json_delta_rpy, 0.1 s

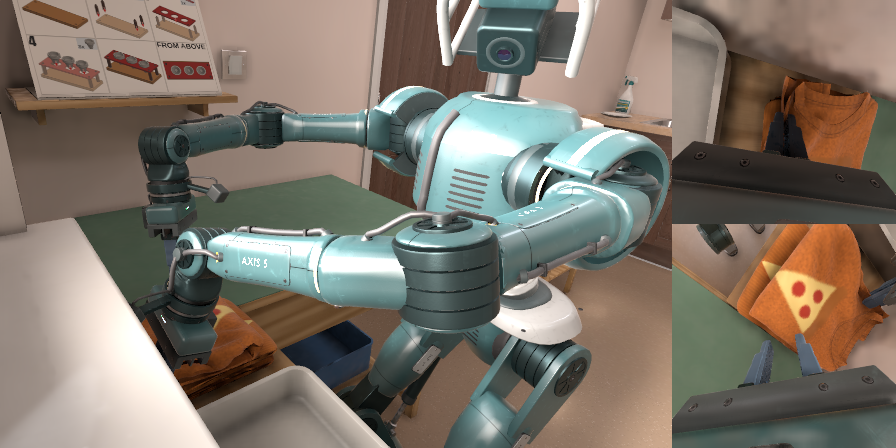R 533 -147 133, -3 18 -98, 38 91 16, 32. L 588 31 68, 35 -11 -93, 25 -95 20, 4. Base. Camera 585 549 516, -40 -83 -39, -91 41 7

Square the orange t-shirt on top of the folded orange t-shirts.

{"right": {"position": {"x": -1.4, "y": -0.9, "z": -2.8}, "rotation": {"roll": 0.5, "pitch": -0.4, "yaw": 3.0}}, "left": {"grip": 0.00}}
